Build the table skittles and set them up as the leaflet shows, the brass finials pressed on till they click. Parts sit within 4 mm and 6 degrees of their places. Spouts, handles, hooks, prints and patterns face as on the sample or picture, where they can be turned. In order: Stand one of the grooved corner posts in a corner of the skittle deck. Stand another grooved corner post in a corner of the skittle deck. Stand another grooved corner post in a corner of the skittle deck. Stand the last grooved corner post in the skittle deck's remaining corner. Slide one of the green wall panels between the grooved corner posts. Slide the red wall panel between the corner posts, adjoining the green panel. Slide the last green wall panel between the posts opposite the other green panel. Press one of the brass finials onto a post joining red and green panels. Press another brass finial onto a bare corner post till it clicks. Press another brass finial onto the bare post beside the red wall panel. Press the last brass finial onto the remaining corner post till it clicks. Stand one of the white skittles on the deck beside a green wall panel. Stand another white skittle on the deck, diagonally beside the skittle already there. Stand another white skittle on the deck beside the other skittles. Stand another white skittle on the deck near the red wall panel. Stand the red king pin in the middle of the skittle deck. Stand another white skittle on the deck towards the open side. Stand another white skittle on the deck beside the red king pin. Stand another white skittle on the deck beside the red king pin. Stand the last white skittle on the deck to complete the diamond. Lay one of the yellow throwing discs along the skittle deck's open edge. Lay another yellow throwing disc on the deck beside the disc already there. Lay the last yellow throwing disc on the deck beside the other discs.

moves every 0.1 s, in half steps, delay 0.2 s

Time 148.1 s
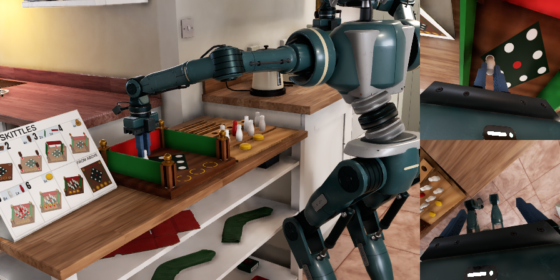C517 R612559745500600501588500548110e686518749 L441618606500600499558501581016e507543577

L500500500500500500519
hold
hold
hold
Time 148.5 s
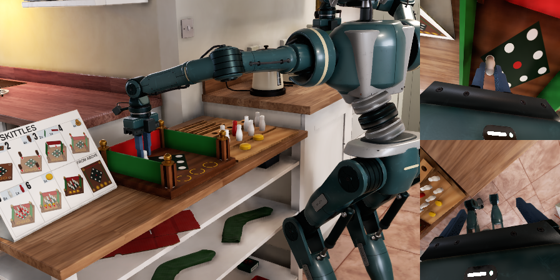C517 R612559745500600501588500548110e686518749 L441618606500600499558501581026e507543577

hold
L500492500
L500484500
L500474500
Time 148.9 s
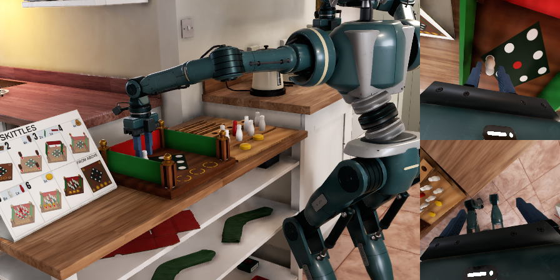C517 R612559745500600501588500547110e686518749 L441618606500600499558501581035e507543577

L502466501
L509470508500502500500
L519480518500504500500
L537486536500510500500
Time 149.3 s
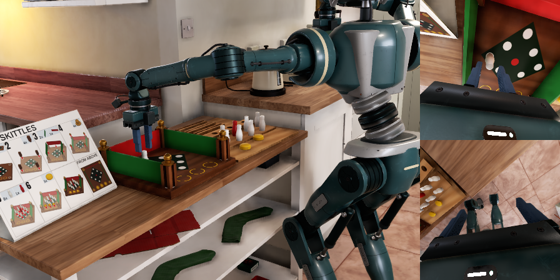C517 R612559745500600501588500547110e686518749 L442611607500600499559501581035e509542576

L555486552500514500500e515496483
L565488562501518498500e514500485
L569492567501518498500e507500492
L573496569500518500500e505496496
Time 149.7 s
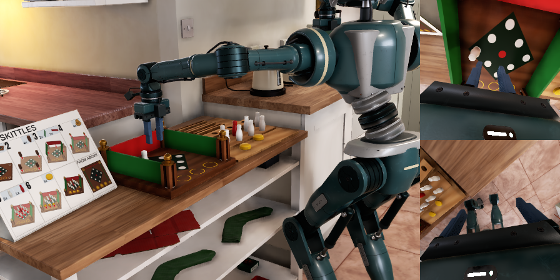C517 R612559745500600501588500548110e686518749 L453608618500600499567501574035e511541573

L575496570500518500500e500498500
L573498569501518498500e494502506
L572500571501518498500e487504513
L572500571500520500500e483512518
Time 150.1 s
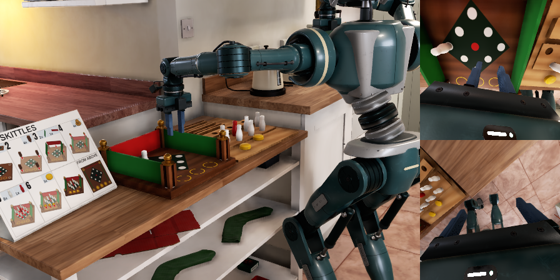C517 R612559745500600501588500548110e686518749 L469607633500600499576501565035e511541573

L573500569500520500500e478512524
L573502569501518498500
L573502569499518497500
L572504571501518498500
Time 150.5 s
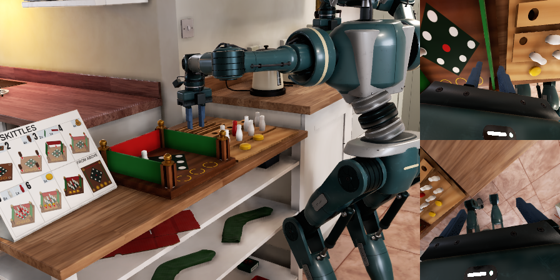C517 R612559744500600501588500548110e686517749 L483607647500600499584501554035e508542576

L570506570500518500500
L567508563500518500500
L561510557501516498500
L544512543
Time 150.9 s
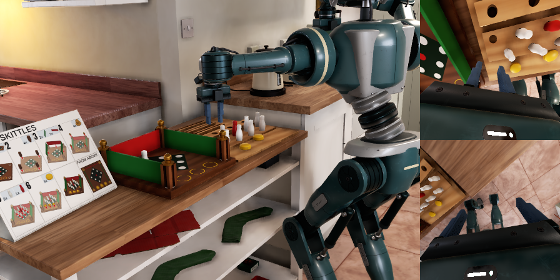C517 R612559745500600501588500547110e686517749 L500609664500600499592501540035e499547590

L527512525
L512506512500502500500
hold
hold
